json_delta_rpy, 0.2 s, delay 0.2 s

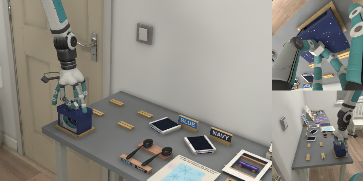R 454 -42 112, 4 -16 -99, 98 21 1, 16, tips 0 -17 147, 89 -29 145, 8 12 147, -9 13 146, -90 -29 145. Camera -200 -1191 772, 59 70 -41, 78 -63 4

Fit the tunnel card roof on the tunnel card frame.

{"arm": {"position": {"x": 0.2, "y": 0.2, "z": 2.1}, "grip": 0.20, "thumb": {"thumb_x": 0.0, "thumb_y": 4.6, "thumb_z": 0.0}, "index": {"index_x": 6.5, "index_y": -2.2, "index_z": -4.3}, "middle": {"middle_x": -2.9, "middle_y": -3.3, "middle_z": -0.4}, "ring": {"ring_x": 2.2, "ring_y": -3.3, "ring_z": -0.2}, "little": {"little_x": -6.0, "little_y": -1.1, "little_z": -4.5}}}
